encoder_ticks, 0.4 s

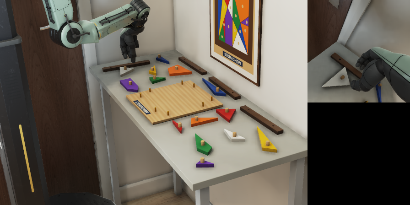R joints -12 2 97 33 -87 -70, 457 199 56, 0 -4 -100, 11 99 -4, 50, tips 20 19 149, 31 88 150, 8 88 150, -13 48 80. Torso joints 767. Base. Camera -394 -1739 834, 40 81 -43, 88 -47 -6
1907,2068,3150,2419,1061,1252,50,20,19,149,31,88,150,8,88,150,-13,48,80,767,0,0,2048

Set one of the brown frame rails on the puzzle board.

1895,2058,3153,2431,1090,1273,43,19,24,149,31,86,150,8,86,150,-13,48,80,767,0,0,2048
